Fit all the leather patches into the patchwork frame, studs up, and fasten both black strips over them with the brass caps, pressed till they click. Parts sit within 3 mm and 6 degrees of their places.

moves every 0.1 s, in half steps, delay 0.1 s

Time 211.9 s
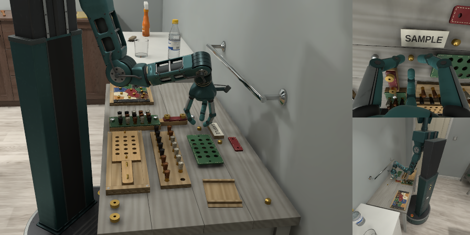C526 R528635527500600500470500405033t500475653i522512652m478512652e459589520

hold
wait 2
R499512502t500505500i496498500m504498500
R497522501
R497526501t500506500m504498500
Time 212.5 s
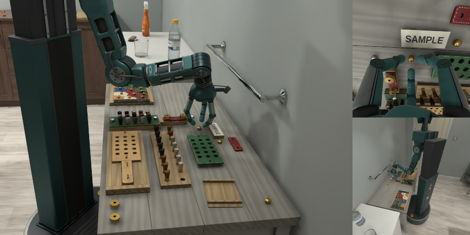C526 R528636527500600500470500405030t500477653i520512652m480512652e458589521

R500524500t500505500i496498500m504497500
R500518500t500505500i496498500m504498500
R501512498t500505500i496498500m504498500
Rt500505500i496498500m504497500
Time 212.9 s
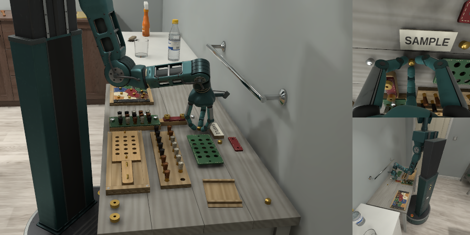C526 R528641527500600500470500405019t500483653i516509652m484509652e458589521

Rt500505500i496498500m504498500
R500504500t500505500i496498500m504497500
Rt500502499i498499499m502499499
R498504499t500505497i494496496m506496496
Rt500508495i490494493m510494493
